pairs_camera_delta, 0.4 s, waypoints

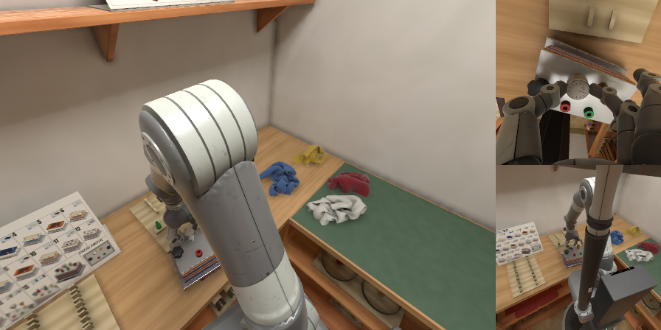R -216 244 770, 3 72 69, 59 -57 57, 33, tips 0 -30 176, 30 95 176, 0 26 177, -30 95 176. Base. Head -35 41. Camera 1719, 0 -75 -66

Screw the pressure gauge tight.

position x=+1 y=+0 z=+0 rotation rx=-0.1 ry=+37.7 rz=+33.1 grip=-15 thumb thumb_x=+0 thumb_y=+10 thumb_z=-3 index index_x=+0 index_y=-1 index_z=+0 middle middle_x=+0 middle_y=-14 middle_z=-4 ring ring_x=+0 ring_y=+1 ring_z=-1 | base forward=+0 left=+0 turn_left=+0.0
